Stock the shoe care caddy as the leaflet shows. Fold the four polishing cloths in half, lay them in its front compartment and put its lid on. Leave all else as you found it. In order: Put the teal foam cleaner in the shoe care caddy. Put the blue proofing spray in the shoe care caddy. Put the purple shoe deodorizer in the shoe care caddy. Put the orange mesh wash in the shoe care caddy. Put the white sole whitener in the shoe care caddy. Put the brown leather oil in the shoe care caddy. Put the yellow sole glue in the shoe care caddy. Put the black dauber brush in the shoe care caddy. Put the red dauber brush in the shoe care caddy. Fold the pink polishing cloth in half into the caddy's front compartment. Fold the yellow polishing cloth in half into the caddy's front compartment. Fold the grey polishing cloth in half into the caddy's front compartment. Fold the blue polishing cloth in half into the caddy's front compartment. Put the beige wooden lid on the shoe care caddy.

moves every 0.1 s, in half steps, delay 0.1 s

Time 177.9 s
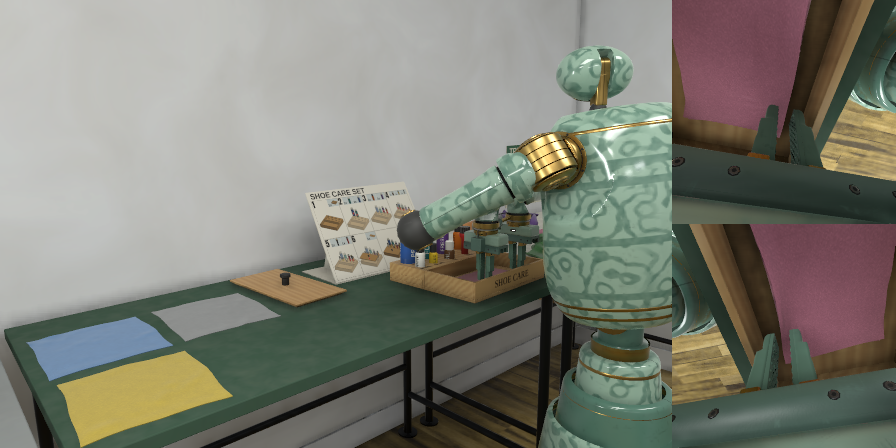C510 R627608633501600500437500577014e681551680 L597607606500600500564500423014e542561559

R500476500 L500476500
R500492500 L500490500
hold
hold
R500490500 L500490500
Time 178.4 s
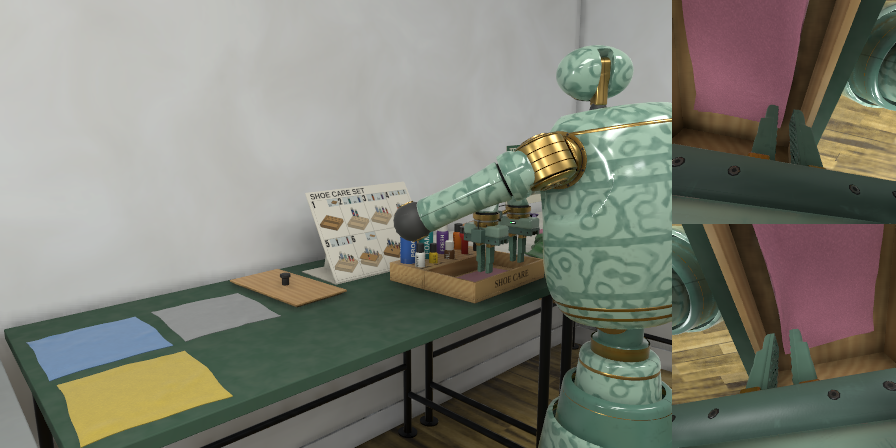C510 R627603633501600500437500577014e680547681 L597602606501600500564500423014e541556561

R500480500500498500508 L499480501500500500508
R494464506 L496464507
R488452514500500500516 L487452515500500500518e493466515
R474448531 L471450533e491466514
R462454544500500500509 L459456550500500500509e494468514
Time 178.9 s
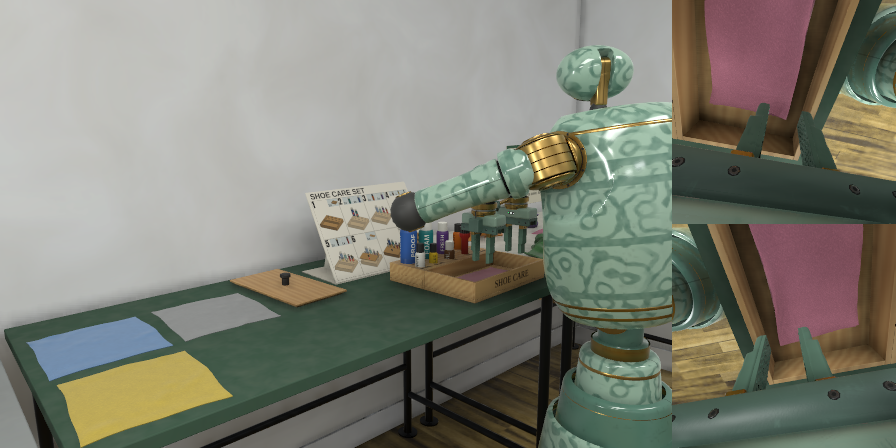C510 R625594635500600500436500577031e679542682 L595593608500600500564500423032e539551563

R455458551 L452462557e497470514
R454460553501498501507 L451464558501500501507e500476514
R456464547 L455468551
R464470540 L462470544
R475478529 L474478531
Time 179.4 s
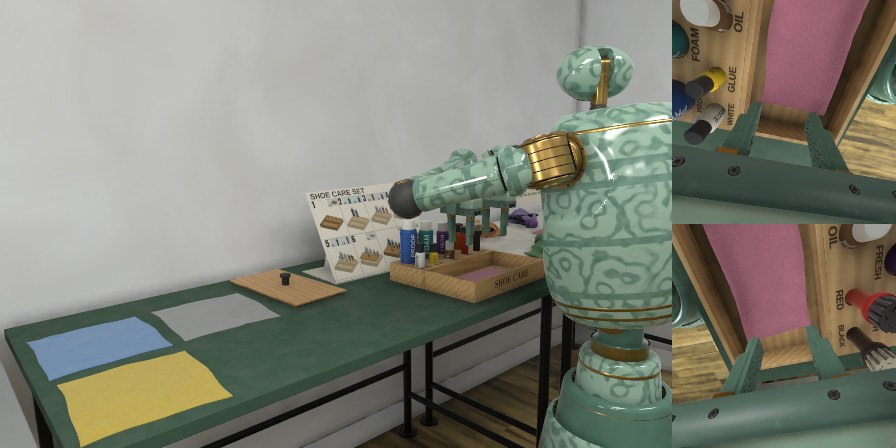C510 R613584648500600500436500577047e676534683 L583584623500600500564500423048e539544567

R484486518 L484486521
R493494507
R499498501500500500503 L499498501500500500503
hold
hold
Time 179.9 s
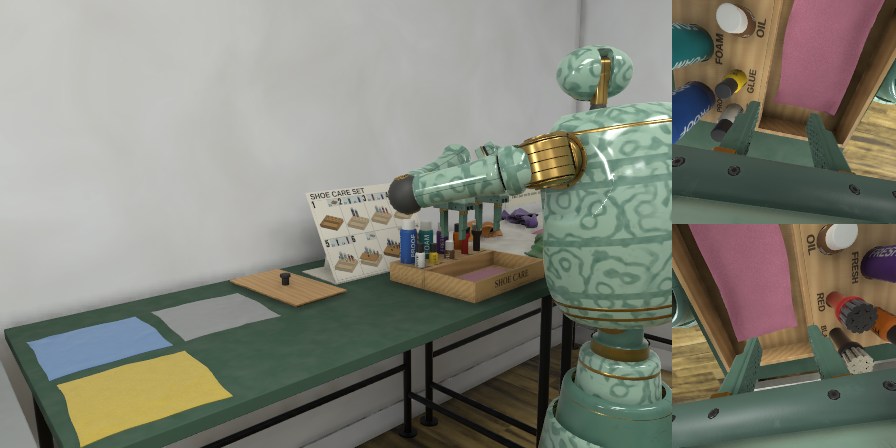C510 R610582652500600500436500577050e675532683 L579582626500600500564500423051e539541568

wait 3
B500503500
B500508500
B500513500
B500517500
B500520500
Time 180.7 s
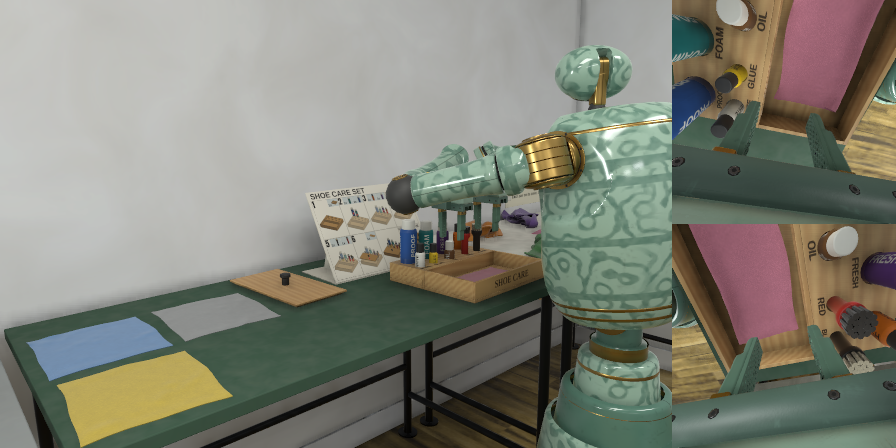C510 R608582650500600500436500577050e672532681 L577582625500600500564500423051e537541567

B499524500
B499528501
B500532501
R499498499 B500536500
B499540500
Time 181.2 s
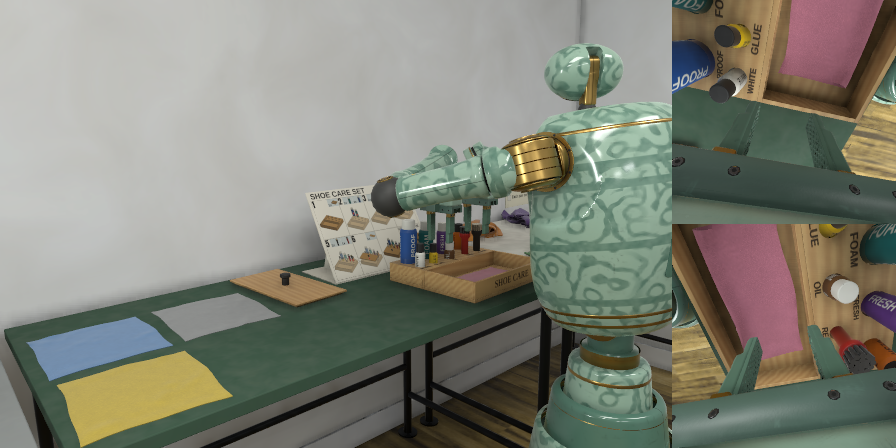C510 R598582641500600501436500576050e662532673 L567582616500600500564500423051e526541558

B499543500
B499546501
B500549501
B500552501
B499555500
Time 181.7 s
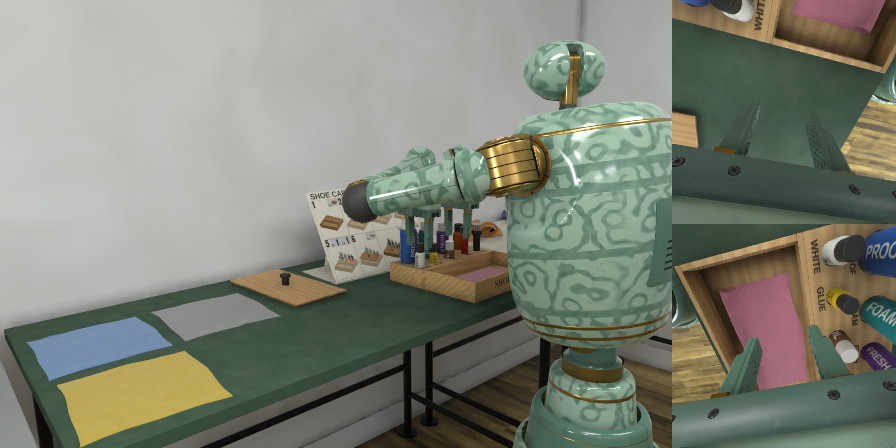C510 R580582626500600500435500576050e644532658 L549582601500600500564500423051e509541542

B499558500
B499559501
B499561501
B499564501
B500565500
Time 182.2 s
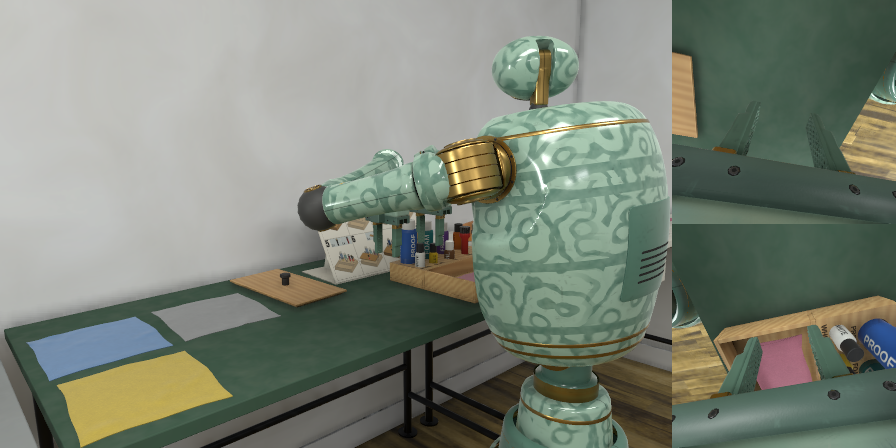C510 R554582604500600500435500576050e616532633 L524582578500600500564500423051e480541518

B499566501
B499567501
B499569501
B499569500
B499569500
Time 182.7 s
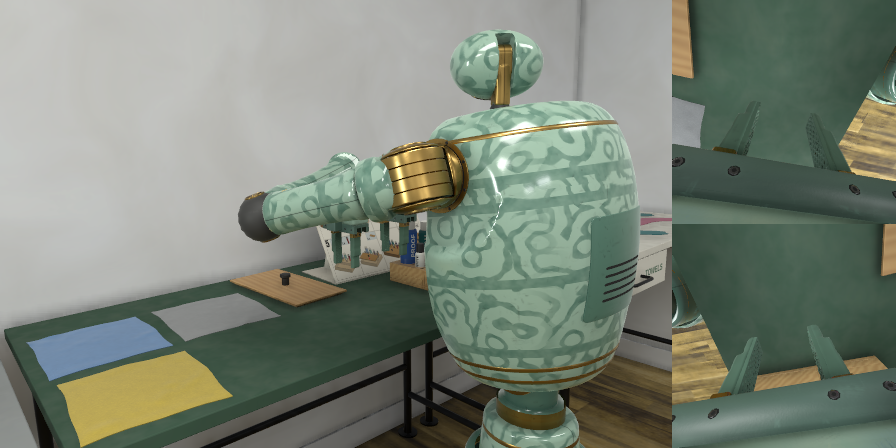C510 R530582583500600500435500576050e594532615 L499582557500600500564500423051e459541499

B499569501
B499569501
B499568501
B499567501
B499567501
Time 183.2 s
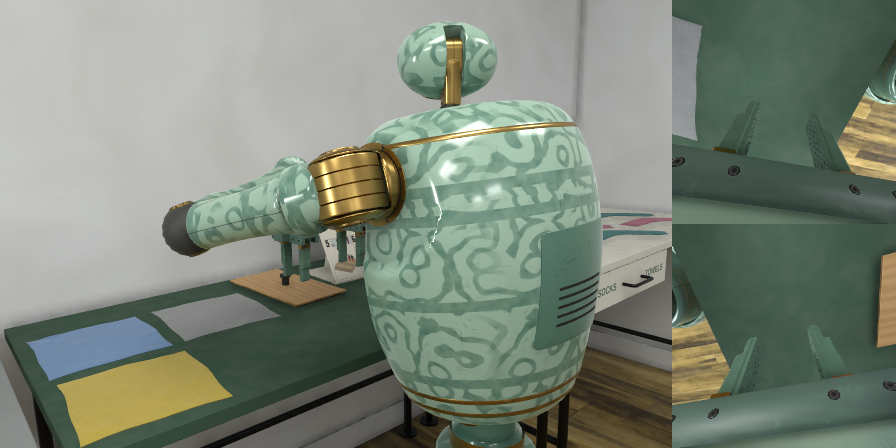C510 R502582559500600501435500576050e566532591 L471582533500600500564500423051e431541475

B500566500
B500564500
B499562501
B499560501
B499557501
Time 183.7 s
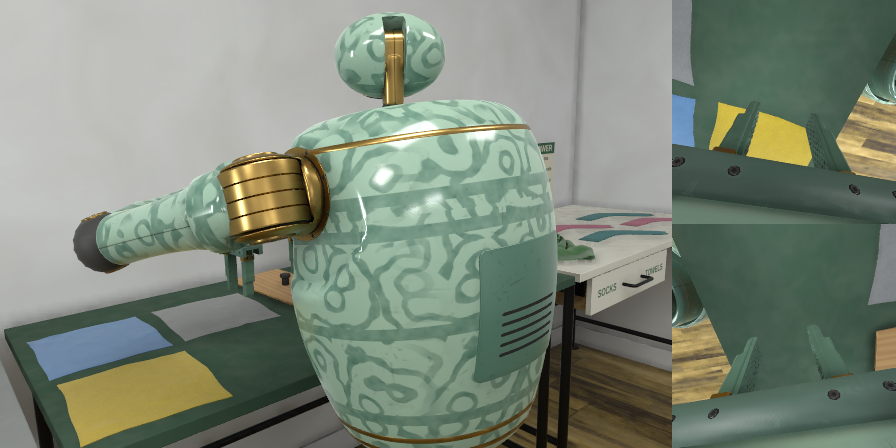C510 R473582534500600501435500576050e535532564 L443582508500600500565500424051e401541448

B499555500
B499553500
B500550500
B500547501
B499543501
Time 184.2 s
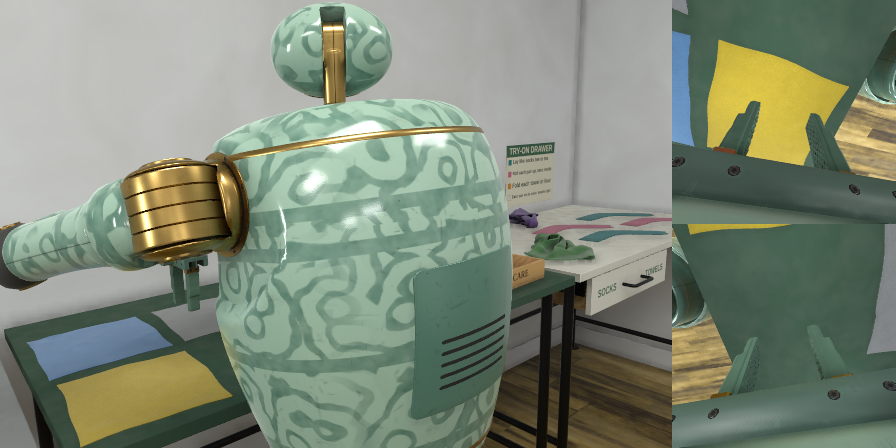C510 R454582517500600501435500576050e518532549 L424582491500600500565500424051e384541433

B499540501
B500537500
B500533500
B499529500
B499525501
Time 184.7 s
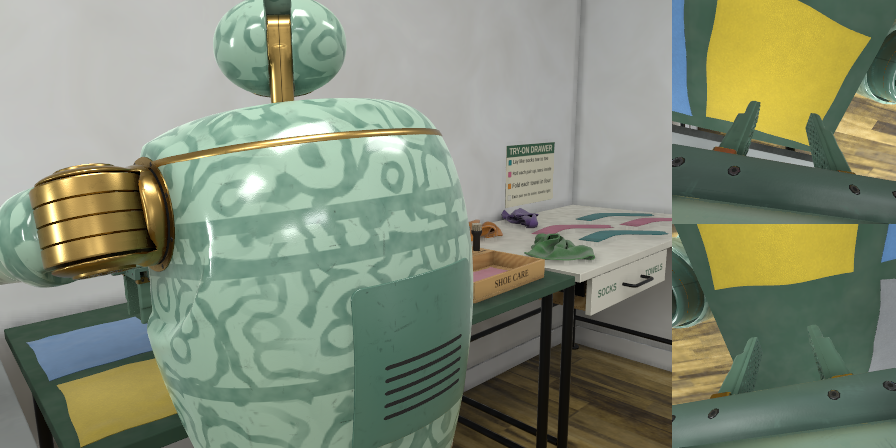C510 R438582503500600501435500576050e502532536 L408582478500600500565500424051e368541419

B500521500
B500517500
B500513500
B500509500
hold
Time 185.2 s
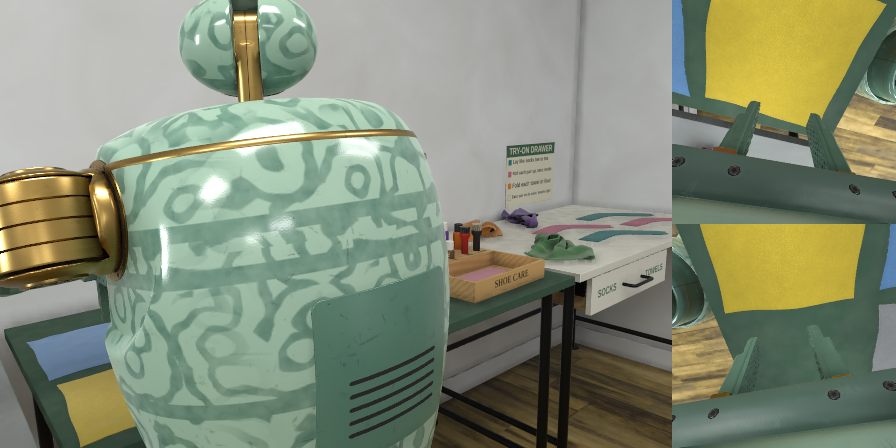C510 R430582496500600501434500576050e494532528 L400582470500600500565500424051e360541411

hold
hold
hold
hold
R499508499 L499508499
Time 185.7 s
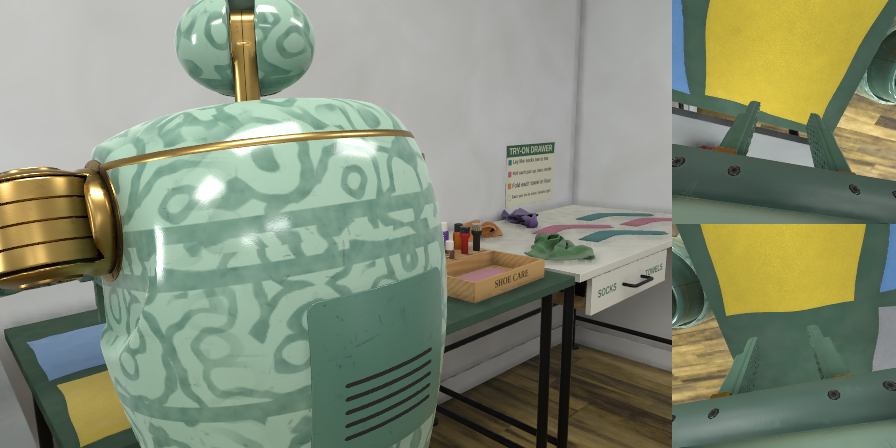C510 R430582496500600501434500576050e494532528 L399582470500600500565500424051e360541411

R496518498500502500500 L494518500500502500500
R492536497500504500500 L489534500500504500500
R487550495500506500500 L482550498500504500500
R486566494500506500500 L479566498500506500500
R483574494500506500500 L476572498500506500500e516562476
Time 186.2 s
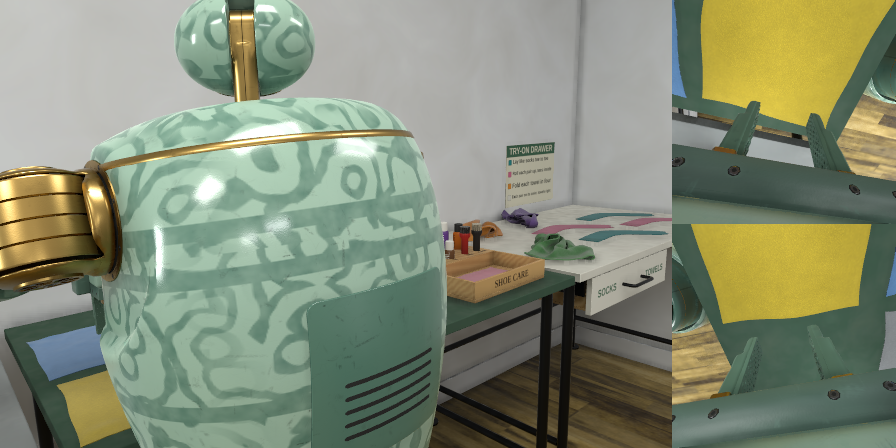C510 R428589495500600501436500577050e492537527 L397589470500600500563500422051e360547409

R480578494500508500500 L476576498500506500500
R480576494500508500500 L476576498500508500500
R483570494499508501500 L477568499
R487560495500506503500 L480558500501506501500
R492542497501504501500 L487540498
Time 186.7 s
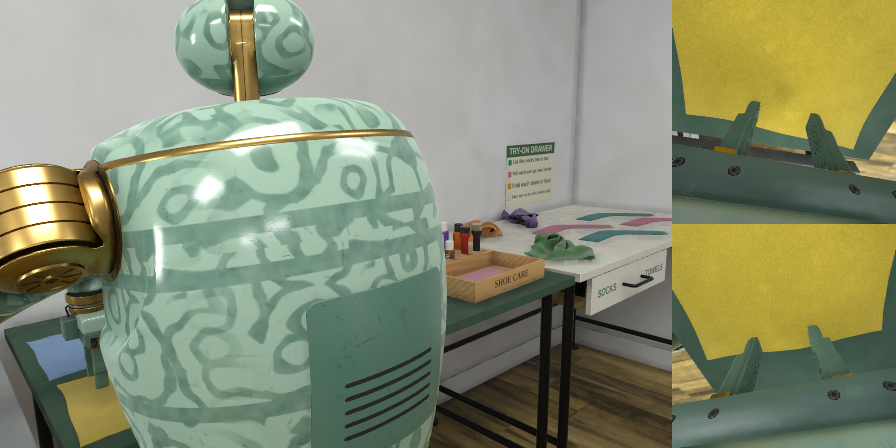C510 R423609494501600500441501581050e489550522 L391608470501600499559499419051e365561403

R494526497 L493524498
R496512498500502500500 L496510498
L500504500500502500500
hold
R501498499
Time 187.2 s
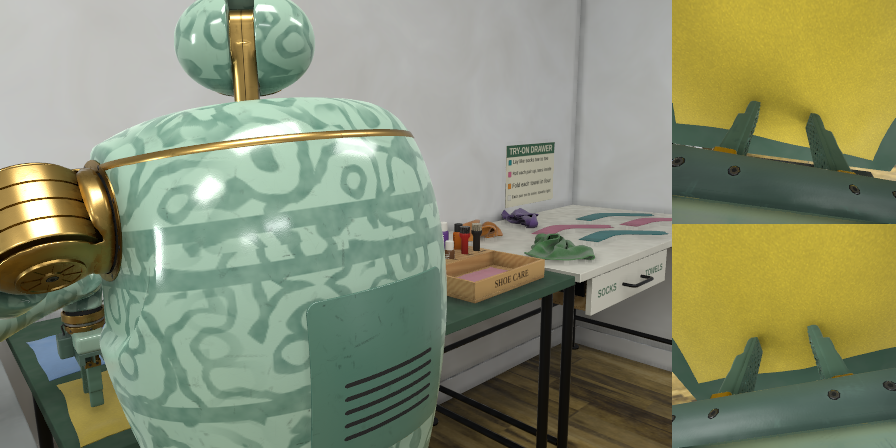C510 R422616494501600500443500582050e488554519 L389615470500600500557500418051e366565401

hold
R500504500 L501504499
R500510500 L501510499
R500512500 L501512499
R501510499 L500510500
R501508499 L499508499
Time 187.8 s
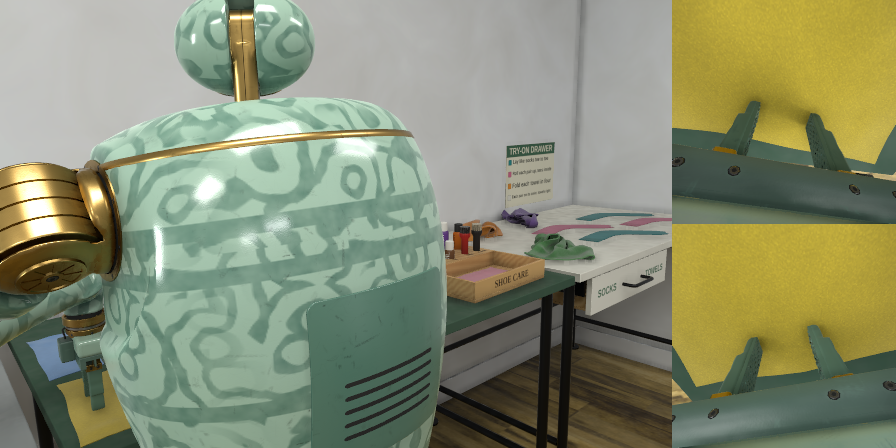C510 R422617494501600500443500582050e488555519 L389617470501600500556499417051e367566401

R501506499500500500497 L499506499499500501497
R501506499500500500509
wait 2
L499504499
hold
R501504499499500499494 L500504500500500500495
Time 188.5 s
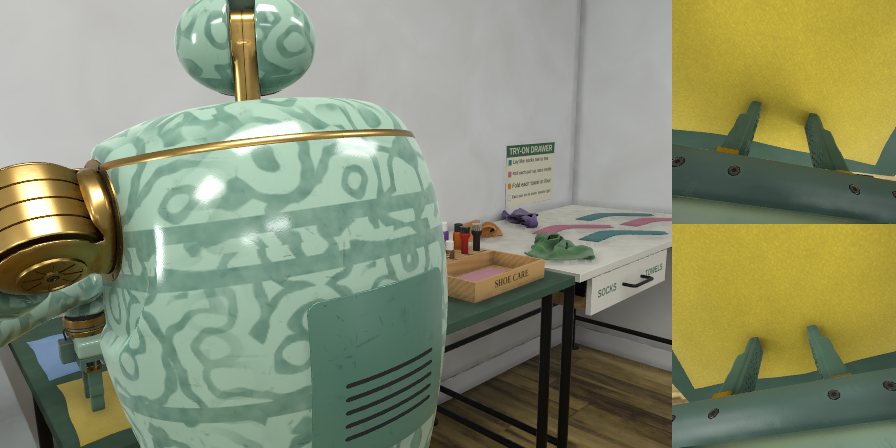C510 R422618494500600501443499582049e488555519 L389617470500600500556499417048e367566401

hold
hold
hold
R501504499500500500495 L500504497500498500494
hold
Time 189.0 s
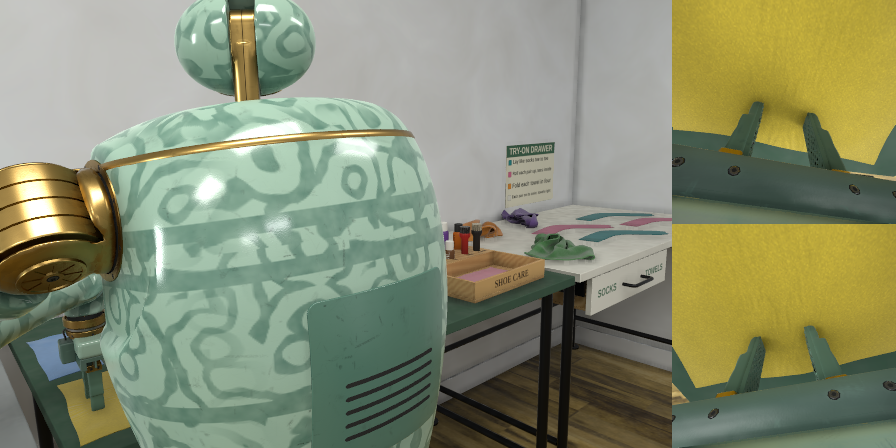C510 R422618494500600501443500582039e488555519 L389617470500600500556500417039e367566401

R501506499500500500494 L499502499500500500494
L499504499
R500504500499500499494 L500504500500500500495
hold
R501504501500500500495 L500504500500500500494
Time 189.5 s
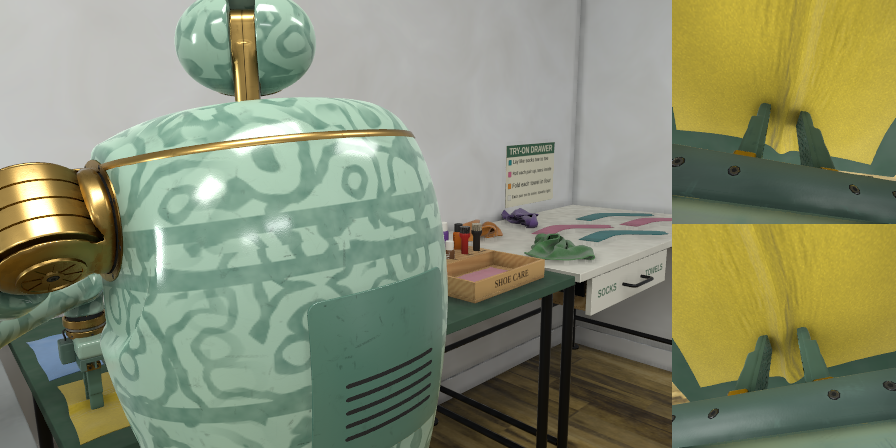C510 R422618493501600500443500582029e488555519 L389617470501600500557500418029e367566401

hold
R501506499500500500494 L499504499500500500494
hold
R501504499500500500494 L499504499499500501495
hold
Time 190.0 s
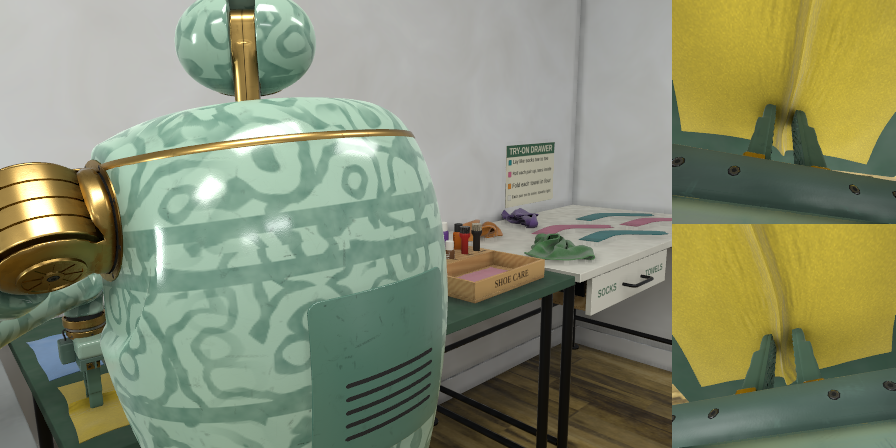C510 R422618493500600501443499582014e488555519 L389617470500600500556500417015e367566401

R503506500499500499495 L499506499500500500495
hold
R501504501500500500497 L499504499500500500496
hold
R501506501 L499504499499500501495
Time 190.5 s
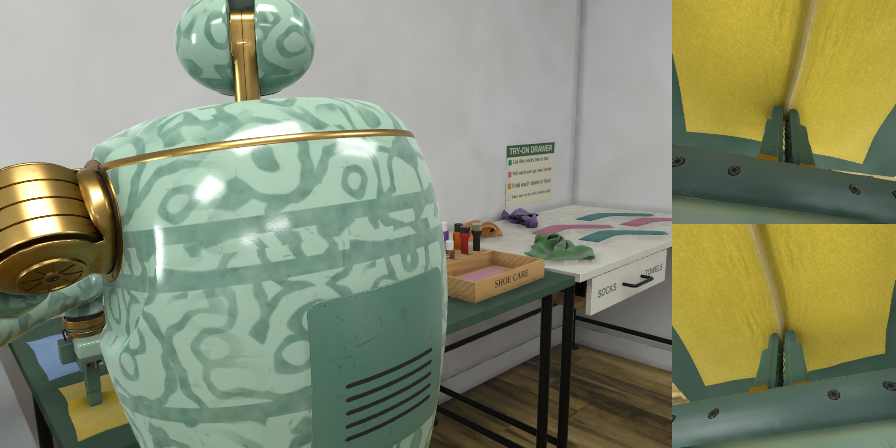C510 R422618493500600500443500582004e488555519 L389617470501600500556500417004e367566401

hold
hold
R501504501
L500506500
hold
R501506501 L499504499
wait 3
R501504501
hold
hold
R501506501 L500506500
hold
L499504499
hold
R501504501
hold
hold
R501506501
L500506500
hold
R501504501 L499504499
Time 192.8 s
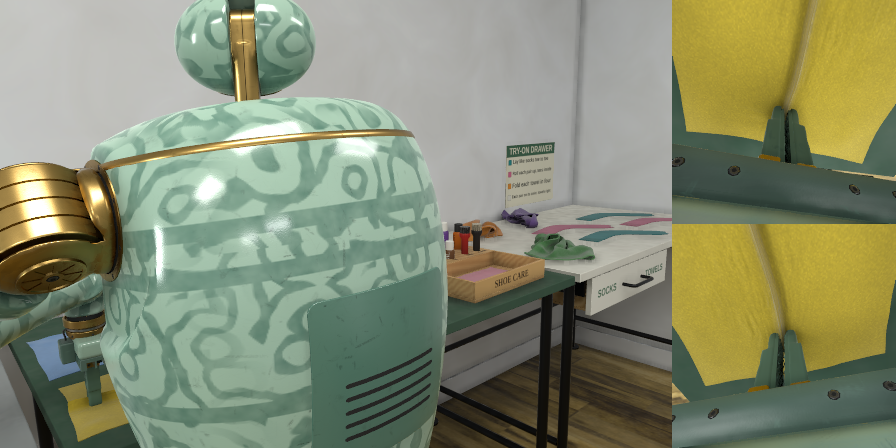C510 R422618493500600500443500582004e489555519 L389617470500600500556500417002e367566401

hold
R501506501
hold
hold
R501504501 L500506500
hold
hold
R501506501 L499504499
hold
hold
hold
R501504501
hold
hold
R501506501
hold
L500506500
hold
R501504501
L499504499
R501506501
hold
hold
R501504501
hold
R501506501
hold
L500506500
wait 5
R501504501 L499504499
R501500501 L499500499
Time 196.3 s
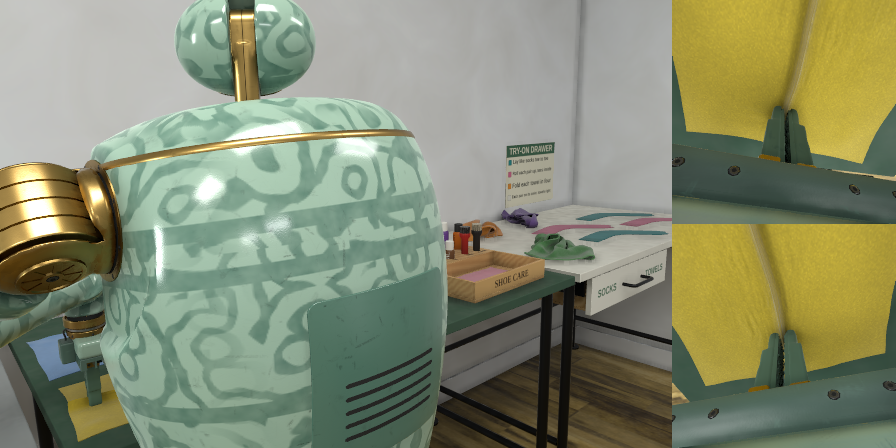C510 R422618493500600501443500582004e489555519 L389617470500600500556500417002e367566401

R501492501 L500492500
R501476501500498500495 L500476500
R500462500 L500460500
R500452500 L501450499
R501448499 L501446499
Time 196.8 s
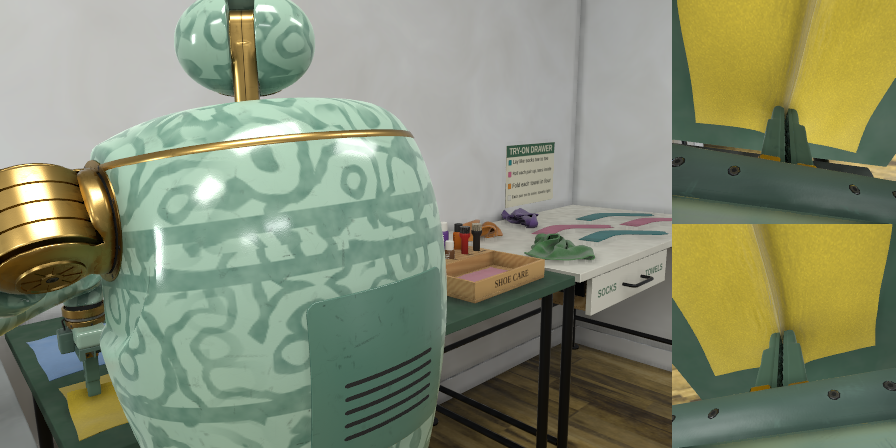C510 R422612494500600500443500582002e488553520 L389611470500600500556500417002e366563402

R501444499 L500444500
R501444499 L500444500
R503444500 L501442499
R504446499 L504442499501498499500
R507446499501498499500 L509444497
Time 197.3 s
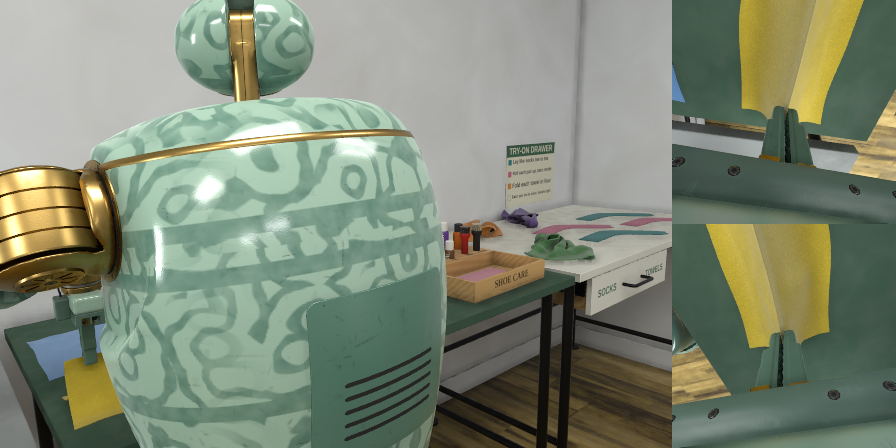C510 R422596494500600500443500582002e487541524 L389595470500600500557500418002e360551404

R510446499 L513446496500498500500e491464511
R511446497500496500500 L516446493500496500500e491462514
R517448498499494499500 L520446495499494499500e491458514
R521450496499494499500 L524448493499494499500e494456514
R523450498500494500500 L528448492500494500500
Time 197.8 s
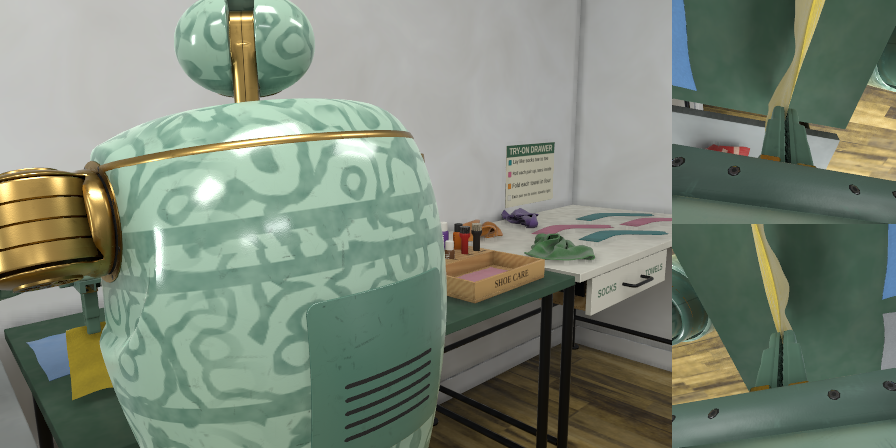C510 R425583493500600500440500580002e489531527 L393581468500600500560500420002e358541407

R524450496500494500500 L531452489500494500500
R526452495500492500500e515470507 L530454491500494500500
R524456496500492497500e515474507 L527458491499494499500
R521464496500494497500 L524464493499494499500
R516474496 L517474495500496500500
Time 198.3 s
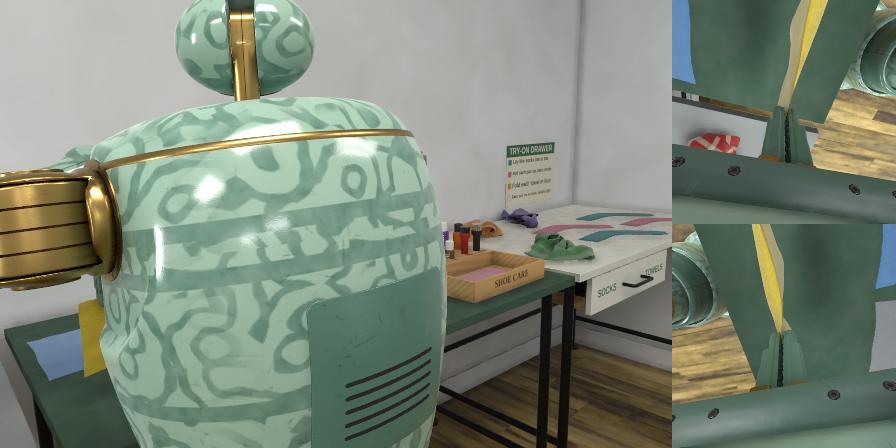C510 R431572493501600500436500577002e492524528 L400571466500600500564500423002e357531410

R510484499500498500500 L510484496500498500500
R504492499500498500500 L506492497
hold
hold
hold
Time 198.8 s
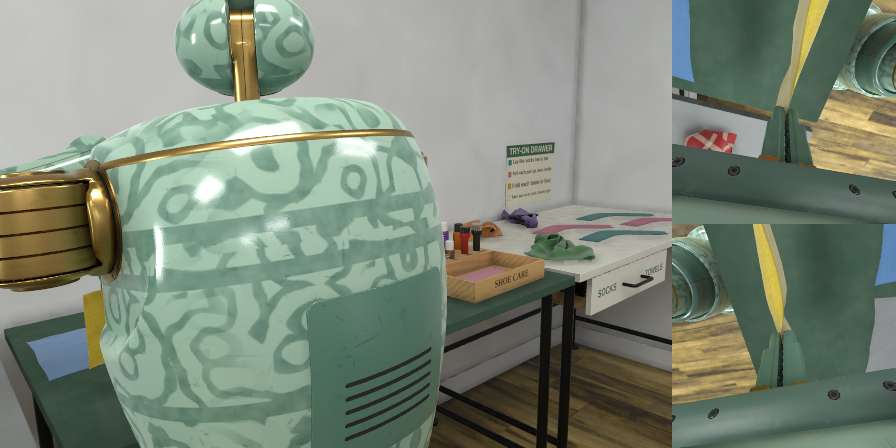C510 R433569492501600500435500576002e494521529 L402568466500600499565499424002e357527411

hold
hold
hold
hold
hold
hold
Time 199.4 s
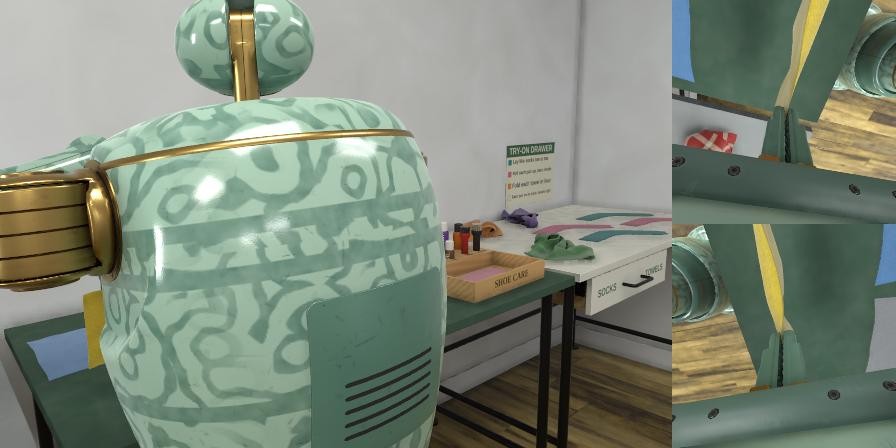C510 R433569492501600500435500576002e494521529 L402568466500600499565499424002e357527411

hold
B500498500
B500494500
B500489500
B500485500
B500481500
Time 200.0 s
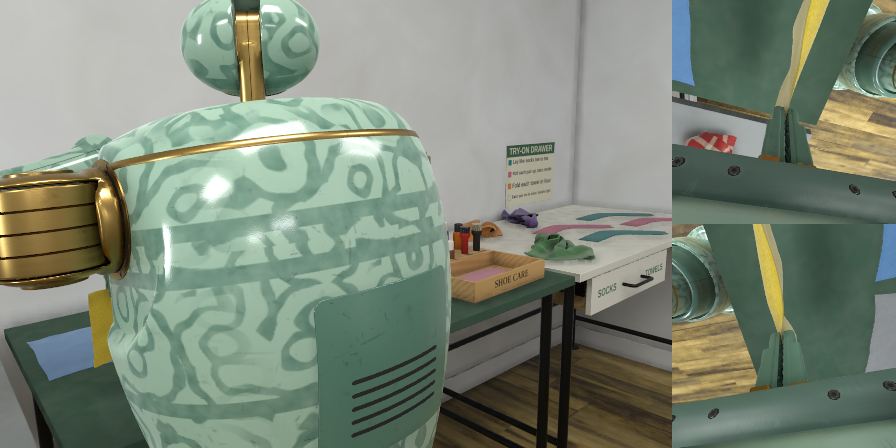C510 R435569494501600500435500576002e495521530 L404568468500600500565499424002e359527413

B500477499
B500473499
B500470500
B500466500
B501462500
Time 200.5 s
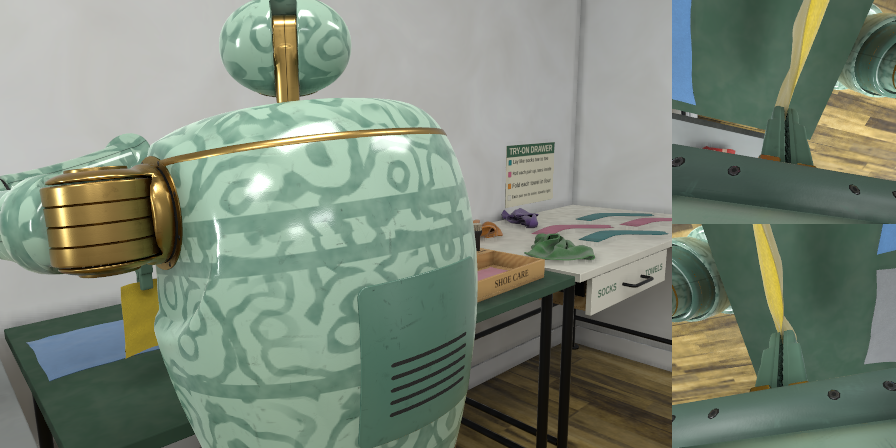C510 R447569504501600500435500576002e508521541 L416568478500600499565499424002e371527424

B501458499
B500455499
B500452499
B500449500
B500446500
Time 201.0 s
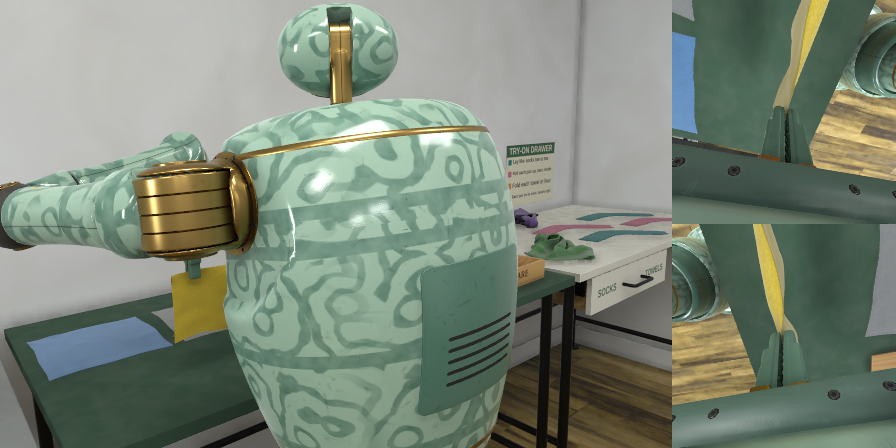C510 R463569519501600500435500576002e522521553 L433568492500600499565499424002e385527436

B500444499
B501442499
B501439499
B500437499
B500436499
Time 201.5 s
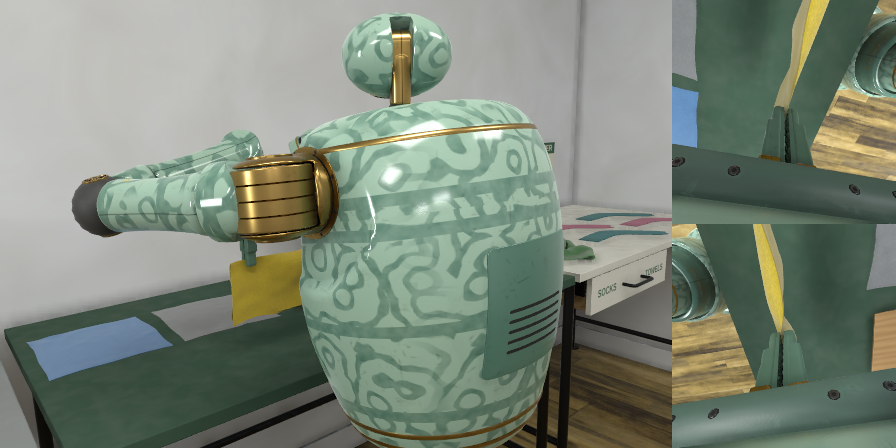C510 R486569539501600500435500576002e545521573 L456568513500600499564499424002e408527456

B500434499
B501433499
B501432499
B500432500
B500431500
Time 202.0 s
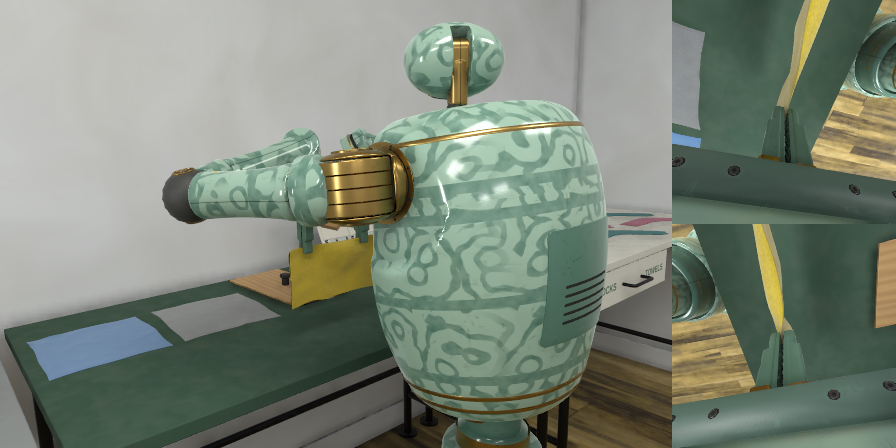C510 R516569564501600500435500576002e578521600 L486568538500600499564499423002e440527484

R501498499 B500431499
B500431499
B500431499
B501432499
B501433499
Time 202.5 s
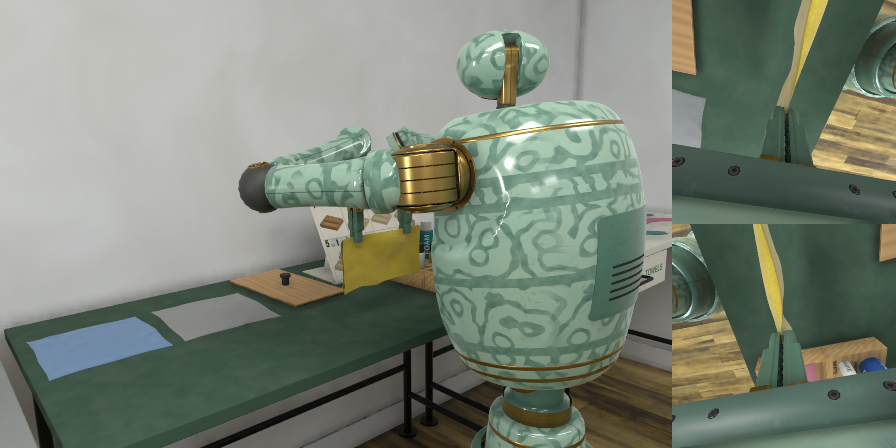C510 R542569586501600500436500577002e601521619 L511568559500600499564499423002e463527503

B500434499
B500435499
B500437499
B501439499
B501442500
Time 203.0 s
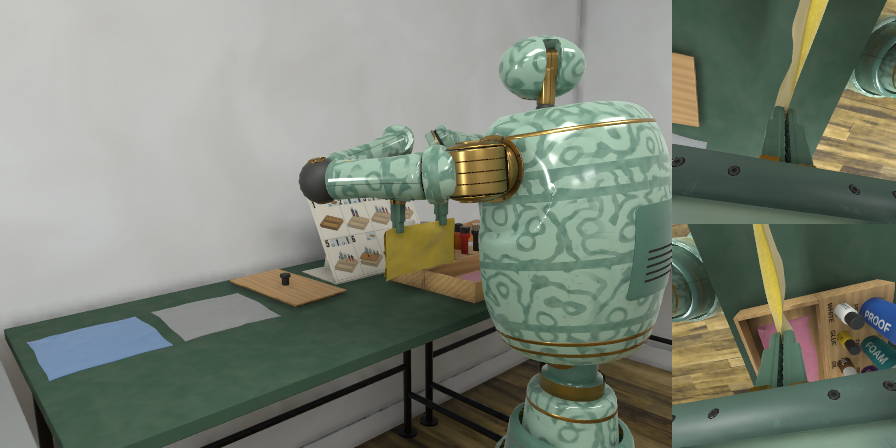C510 R569569608501600500436500577002e628521642 L538568582500600499564499423002e489527526

B500444500
B500446499
B500448499
B500452499
B500455499
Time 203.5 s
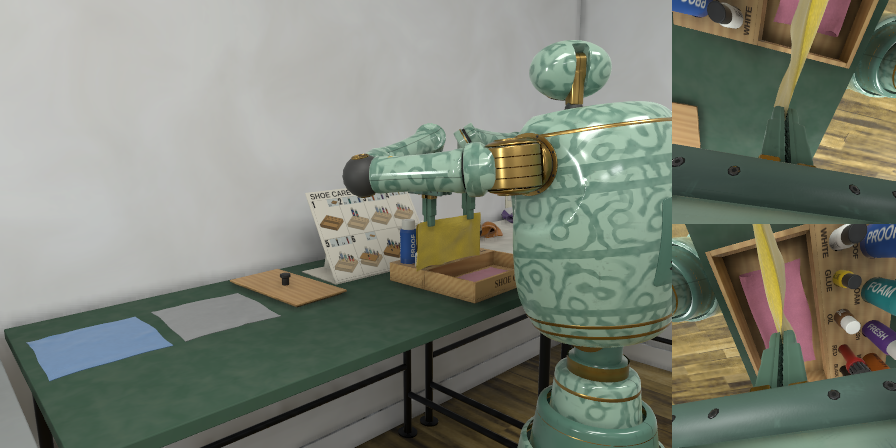C510 R591569627501600500436500577002e650521660 L560568601500600499564499423002e512527545

B501458499
B501462500
B500465500
B500469500
B500473500
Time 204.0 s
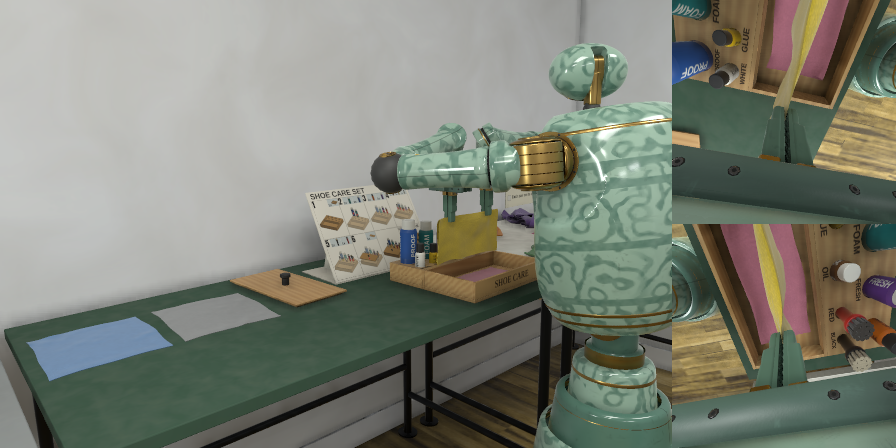C510 R607569640501600500436500577002e667521674 L575568614500600499563499423002e528527559

B500477500
B500481499
B500485499
B500489500
B500493500
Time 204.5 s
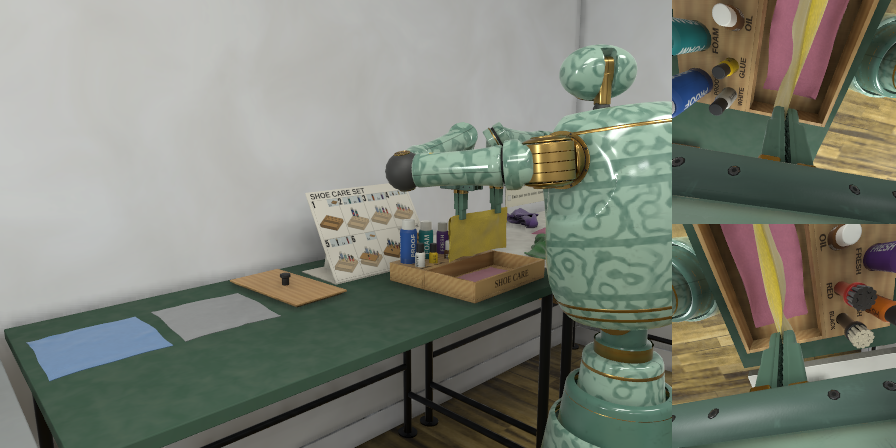C510 R615569647501600500436500577002e676521682 L584568621500600499563499423002e537527567

hold
hold
hold
hold
hold
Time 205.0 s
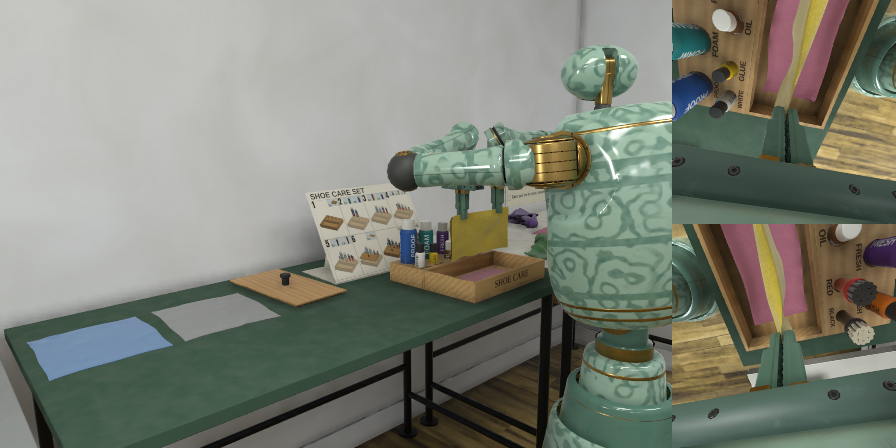C510 R616569647501600500436500577002e678521683 L584568622500600499563499423002e538527568

hold
hold
hold
hold
hold
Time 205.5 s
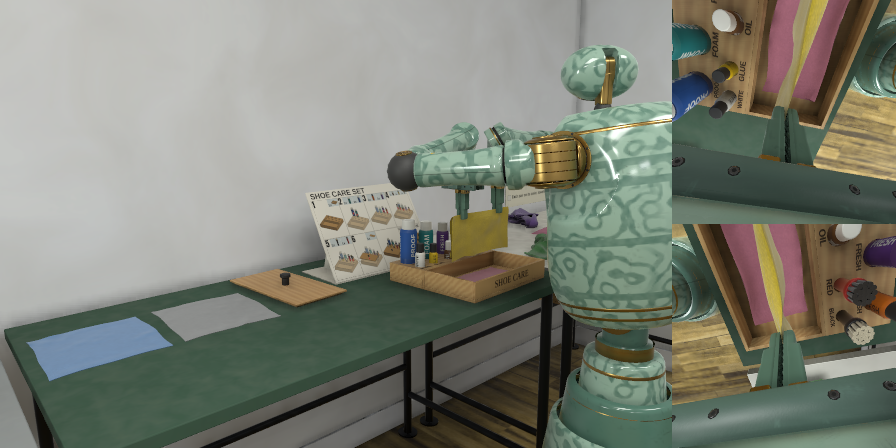C510 R616569648501600500436500577002e678521683 L584568622500600499563499423002e538527568

hold
hold
R499500501 L499500501
R497502503 L497502503
R493506507 L493506507
R490508512 L490510510
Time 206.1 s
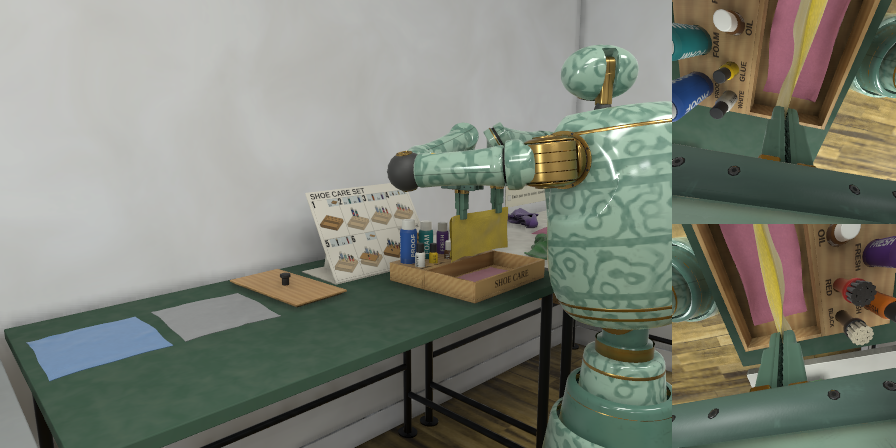C510 R615569648501600500436500577002e677521683 L584568622500600499563499423002e538528568

R485510517 L488512514
R484512518 L487514515
R484512518 L487518515
R485514517 L487520512
R488518514 L490522510
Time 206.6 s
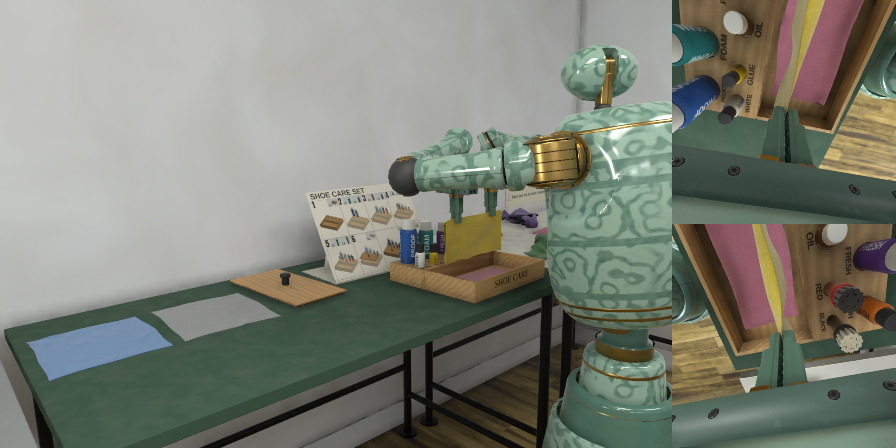C510 R612572652501600500436501577002e676524682 L581572626500600499563499423002e539531569

R491522511 L493522507
R493524507 L496524507
R493524507 L496526507
R496526507 L496526504
R497526506 L496526504
